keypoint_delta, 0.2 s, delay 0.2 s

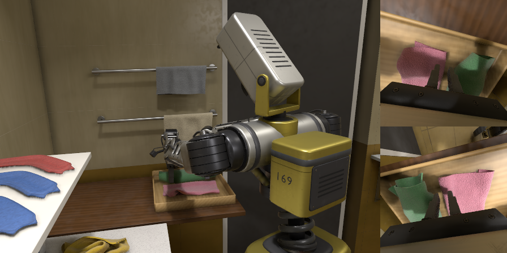R 62 521 1205, -4 100 -1, 18 0 -98, 20. L -105 520 1174, -5 100 -1, -17 0 99, 20. Base. Camera 571, -1 23 97, 100 3 0

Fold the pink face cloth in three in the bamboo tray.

R501515498499500504501499495 L501514498499500507501500494 B500500500
